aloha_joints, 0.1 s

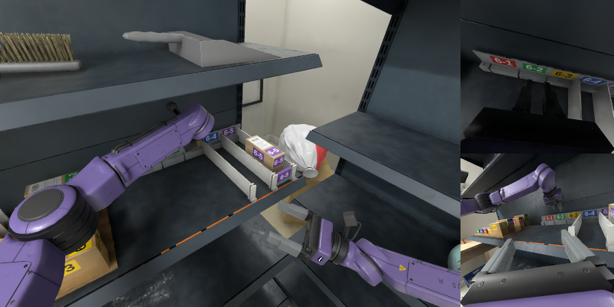R joints 90 76 64 122 56 -40 38, 473 -120 967, 40 90 15, 91 -41 0, 94. L joints 97 12 92 51 18 103 43, 751 176 1014, 57 42 -71, 59 -80 0, 23. Torso joints 665. Base. Head 0 34. Camera 139 -1 1399, 82 0 -57, 0 -100 0
[1.701, 0.210, 1.598, 0.895, 0.318, 1.790, 0.754, 0.25, 1.569, 1.328, 1.117, 2.137, 0.972, -0.701, 0.663, 1.00, 0.665, 0.000, 0.000, 0.000, 0.001, 0.602]

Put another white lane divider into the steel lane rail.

[1.698, 0.593, 1.653, 1.338, 0.397, 1.706, 0.646, 0.25, 1.569, 1.328, 1.117, 2.137, 0.972, -0.701, 0.663, 1.00, 0.665, 0.000, 0.000, 0.001, 0.000, 0.601]
